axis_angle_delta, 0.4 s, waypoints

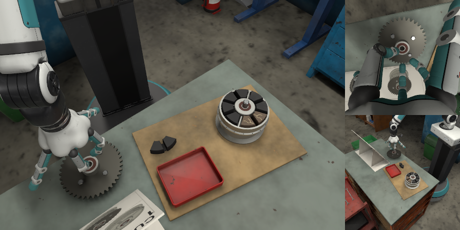R 575 -173 109, 0 0 -100, 77 64 0, 36, tips 0 -25 146, 111 -36 131, 15 22 146, -15 21 147, -113 -37 129. Base. Camera 919 -54 674, -53 18 -83, 38 92 -4

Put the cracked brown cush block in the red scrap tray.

position: 0.0 0.0 2.0; rotation: 0.00 0.00 -1.00 31.3; gripper: 2.9; thumb: 0.0 0.3 -0.1; index: 0.2 -0.1 -0.2; middle: -0.3 -0.4 -0.1; ring: 0.2 -0.4 -0.1; little: 0.1 0.0 0.1
